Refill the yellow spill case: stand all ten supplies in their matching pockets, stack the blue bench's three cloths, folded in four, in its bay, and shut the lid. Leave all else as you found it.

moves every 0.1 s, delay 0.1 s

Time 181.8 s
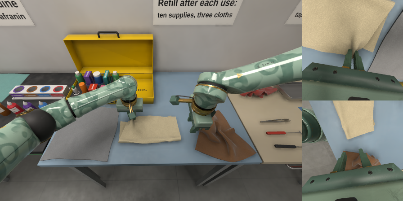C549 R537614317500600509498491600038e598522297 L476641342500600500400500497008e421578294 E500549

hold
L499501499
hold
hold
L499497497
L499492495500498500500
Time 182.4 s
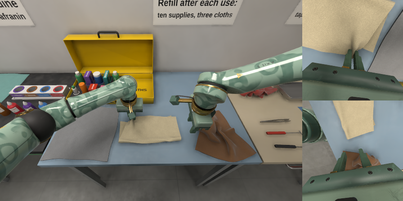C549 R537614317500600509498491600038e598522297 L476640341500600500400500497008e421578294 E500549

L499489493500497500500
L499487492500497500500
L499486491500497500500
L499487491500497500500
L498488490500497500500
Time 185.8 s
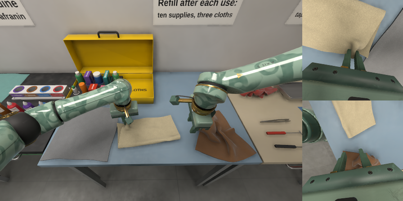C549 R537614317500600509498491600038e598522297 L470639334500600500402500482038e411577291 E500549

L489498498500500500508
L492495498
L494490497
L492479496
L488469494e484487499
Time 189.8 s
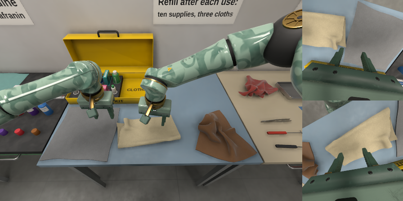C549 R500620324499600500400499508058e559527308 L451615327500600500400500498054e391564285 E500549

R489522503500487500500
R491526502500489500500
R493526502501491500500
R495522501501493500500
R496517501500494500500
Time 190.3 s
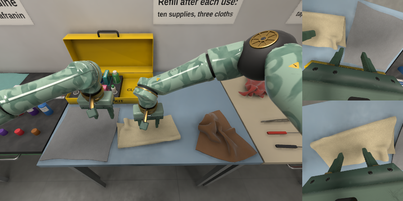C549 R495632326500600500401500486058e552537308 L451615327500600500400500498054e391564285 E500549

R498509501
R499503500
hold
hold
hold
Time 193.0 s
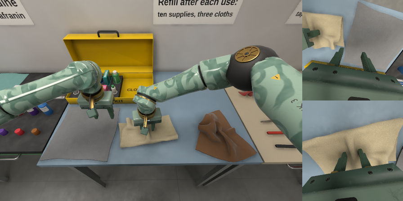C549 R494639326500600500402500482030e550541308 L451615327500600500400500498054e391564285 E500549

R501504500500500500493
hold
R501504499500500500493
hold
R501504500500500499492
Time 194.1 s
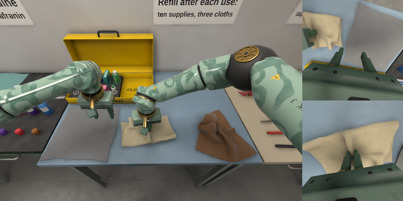C549 R494638326499600500402499482010e551541309 L451615327500600500400500498054e391565286 E500549

hold
hold
hold
R502499500
R502494500
R502489500
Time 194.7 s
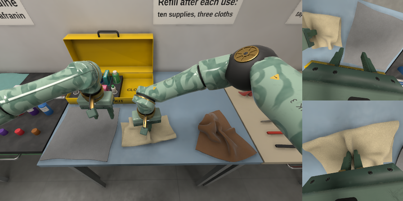C549 R494638326500600500402500482009e551540308 L451615327500600500400500498054e391564285 E500549

R501485499
R500483499
R500482500
R500482500
R500483500
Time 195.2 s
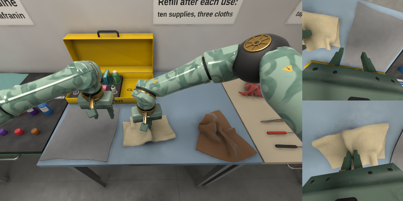C549 R494630326500600500402500482008e552534308 L451615327500600500400500498054e391564285 E500549

R500486499
R500488499
R500493499
hold
hold
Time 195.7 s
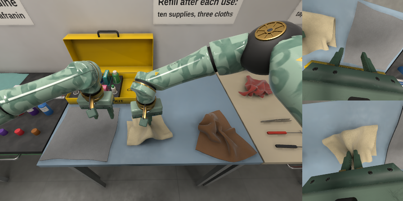C549 R494624326500600500402500482008e553530308 L451615327500600500400500498054e391564285 E500549

hold
R500494500
R500487500500501501500
R500483500500502501500
R501482499499503500500
R501481499
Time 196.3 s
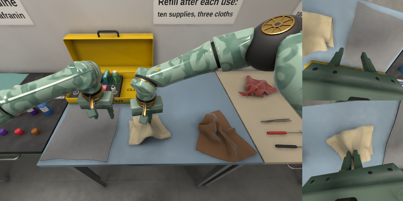C549 R494619326499600500401499484008e555526308 L451615327500600500400500498054e391564285 E500549

R500482499500502500500
R500482500500502500500
R500481500500502500500
R500481500500502500500
R500482499500503500500
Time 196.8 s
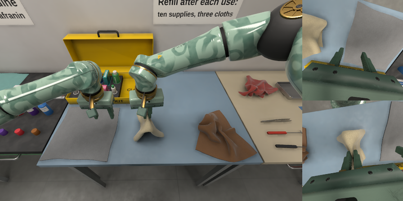C549 R494609326499600500401499487008e556520307 L451615327500600500400500498054e391564285 E500549

R500484499
R500487499500502500500
R500492500
hold
hold
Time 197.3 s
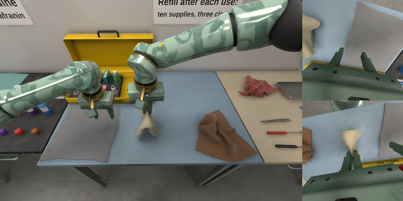C549 R494602326499600500400499491008e557517306 L451615327500600500400500498054e391564285 E500549

hold
hold
hold
hold
hold
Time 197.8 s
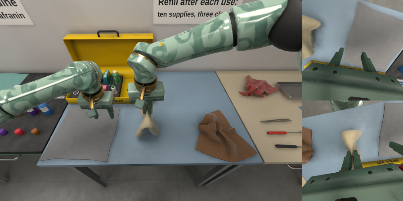C549 R494603326499600500400499491008e557517306 L451615327500600500400500498054e391564285 E500549

hold
hold
hold
hold
hold
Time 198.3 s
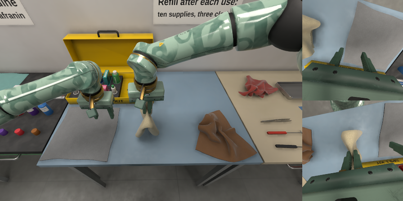C549 R494603326499600500400499491008e557517306 L451615327500600500400500498054e391564285 E500549

hold
R506499503500501500500
R512498506500502500500
R518498510500502500500
R521498513500503500500
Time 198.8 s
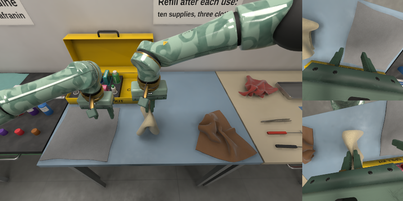C549 R499602328500600500400500492008e561517306 L451615327500600500400500498054e391564285 E500549

R523498515500503500500
R524498516500503500500
R524498517
R522498518500502500500
R519498520500502500500
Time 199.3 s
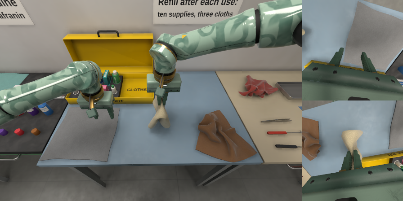C549 R511601338499600500400499496008e569517305 L451615327500600500400500498054e391564285 E500549

R517499522500502499500
R515499524
R513499525
R511499524
R510500521
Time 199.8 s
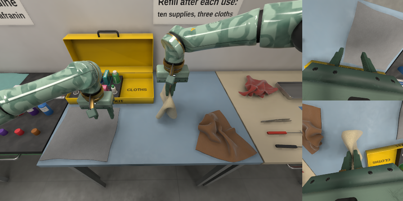C549 R518601350500600499400500497008e569520306 L451615327500600500400500498054e391564285 E500549

R508500517
R506499513
R503499506
hold
hold
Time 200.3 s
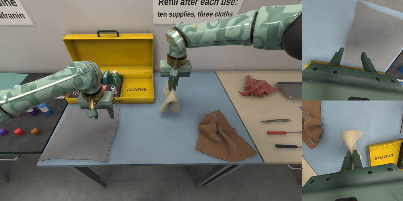C549 R521601356500600500400500497008e568522307 L451615327500600500400500498054e391564285 E500549

R500499500
hold
R500499499500501501500
R501499499
R503500498 B500500502
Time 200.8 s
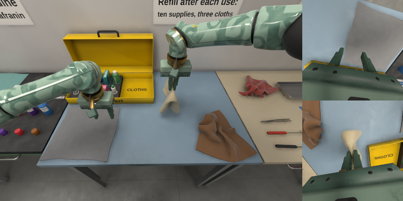C549 R521601356500600500400500498008e569522307 L451615327500600500400500498054e391564285 E500549

R504500498500501500500 B501500504
R505499497 B502500505
R507499497500502500500 B502501506
R509500496 B502501508
R510499495500502500500 B503500510
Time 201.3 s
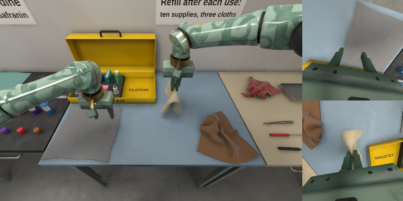C549 R525601354500600500400500500008e572521306 L451615327500600500400500498054e391564285 E500549

R511499494500503500500e509493497 B503500511
R513499494500503500500 B503501512
R514499492500503500500 B504501514
R514500491500503500500 B505501515
R516500492500504500500 B505501516
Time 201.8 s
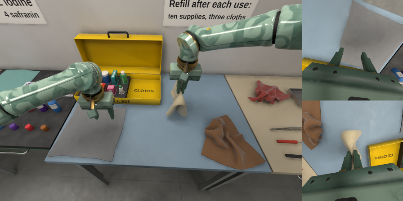C549 R531602352499600500400499504008e579519304 L451617327500600500400500498054e392565285 E500549

R518500491500504500500 B505501517
R518499489500504500500 B505501518
R519499488499504499500 B505501519
R520499488499504499500 B505501520
R520499487500505500500 B506501521
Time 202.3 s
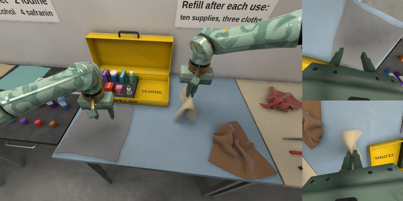C549 R541602346500600500401500511008e589517300 L451616327500600500400500498054e391565285 E500549

R521500486500505500500 B507502522
R521500486500505500500 B507502523
R521499485500505500500 B506501524
R522499483499505500500 B506501524
R523499483499505500500 B507502524
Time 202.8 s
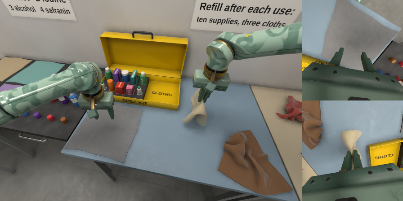C549 R552602339500600500402500520008e600515294 L451616327500600500400500498054e391565285 E500549

R522500483500506500500 B508502525
R521500483500506500500 B507501525
R522499481500505500500 B507501525
R522499480499505500500 B507502525
R521499480499505499500 B507502526
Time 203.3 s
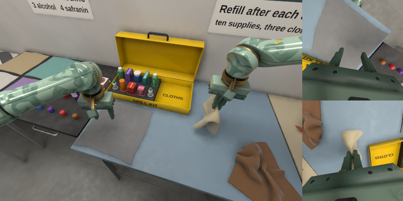C549 R564602330499600500404499529008e611515285 L451616327500600500400500498054e391565285 E500549

R520500481500506499500 B507502526
R520500480500506500500 B508502525
R520499479500505500500 B508501525
R519499479499505500500 B507501525
R519500480499505500500 B507502525
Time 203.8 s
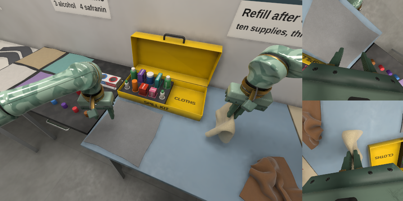C549 R575602319499600500407499538008e622516273 L451616327500600500400500498054e391565285 E500549

R518500480500505500500 B507502524
R516499480500505499500 B506501523
R516500479500505499500 B506501523
R515500480500505500500 B506501522
R514499481499505500500 B506501521
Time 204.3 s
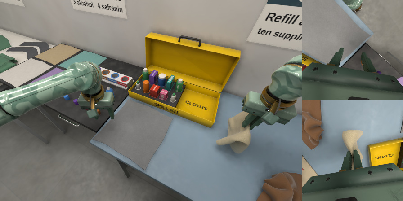C549 R584602309499600501411499546008e630521260 L451616327500600500400500498054e391565285 E500549

R513499482499504500500 B506502520
R513500482500504500500 B506502520
R512500483500504499500 B505501519
R511500484499504499500 B505501517
R510500485500503500500 B505501516
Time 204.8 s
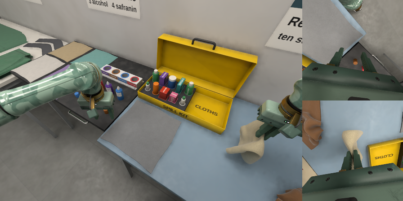C549 R591602300500600500414500552008e636532246 L451616327500600500400500498054e391565285 E500549

R509500486500503500500 B504501515
R508499487500503500500 B504501514
R507499487499503500500 B504500512
R506500489 B503500511
R505500491500502499500 B502501510
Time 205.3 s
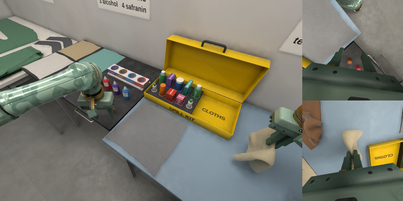C549 R595602293499600500417499555008e638544235 L451616327500600500400500498054e391565285 E500549

R504499492500502499500 B502501508
R503499493500502500500 B502500507
R503500495 B502500505
R503500496500501500500 B501500504
hold
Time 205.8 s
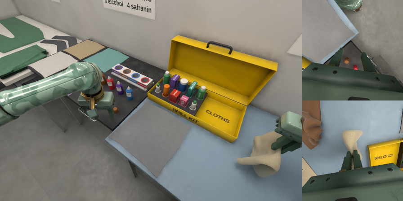C549 R597602290499600500418499558008e637548230 L451616327500600500400500498054e391565285 E500549

hold
hold
hold
hold
hold
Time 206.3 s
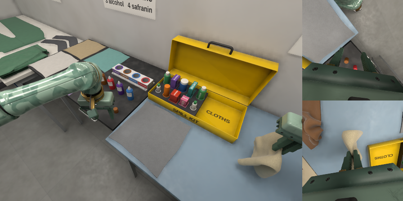C549 R597602290500600500418500558008e637548230 L451616327500600500400500498054e391565285 E500549

hold
hold
hold
hold
hold
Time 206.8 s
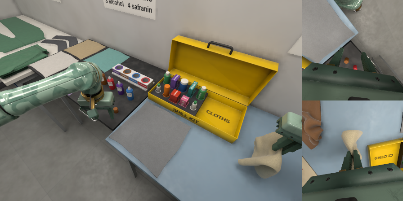C549 R597602290500600500418500558008e638548230 L451616327500600500400500498054e391565285 E500549

hold
hold
hold
hold
hold
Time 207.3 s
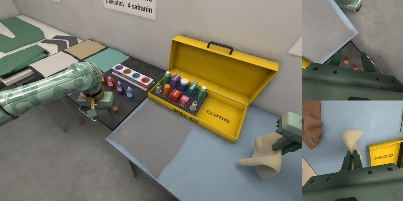C549 R597602290500600500418500558008e638548230 L451616327500600500400500498054e391565285 E500549

hold
hold
E492499
E468497
E435494
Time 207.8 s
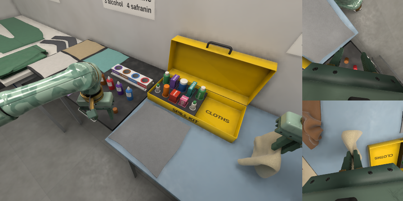C549 R595602293500600500416500555008e637548235 L448616325500600500400500494054e390565281 E498549

E406492
E391491
E398492
E424494
hold
